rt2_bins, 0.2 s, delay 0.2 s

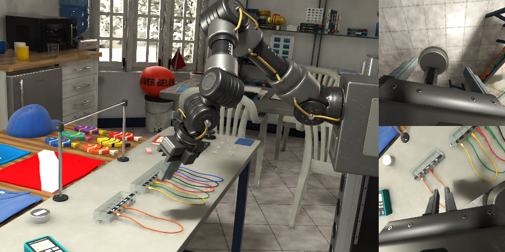R 359 -624 131, -17 -42 -89, -83 55 -10, 14. L 484 -43 322, 0 0 -100, 0 -100 0, 110. Camera 1432 -368 565, -95 -18 -26, -20 98 7

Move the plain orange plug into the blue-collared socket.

0 128 113 112 120 139 152 223 128 128 128 128 128 128 0
